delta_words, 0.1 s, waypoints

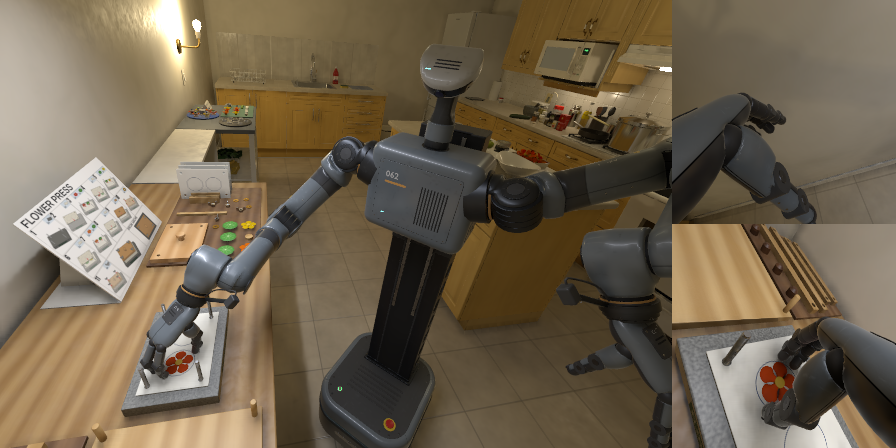R -295 638 428, -1 100 -1, -66 -1 -76, 57, tips 17 10 123, 27 84 125, 6 83 124, -13 42 59. L 444 432 251, 0 100 1, -42 -1 91, 96, tips 17 13 122, 29 -106 123, 6 -107 125, -18 -107 121. Camera 1548, 4 53 85, 100 -8 0

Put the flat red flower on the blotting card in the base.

R left 1 up 38 away 7 ccw 1 open 7t500495500i500501500m500502500r500499505 L left 1 tipaway 0
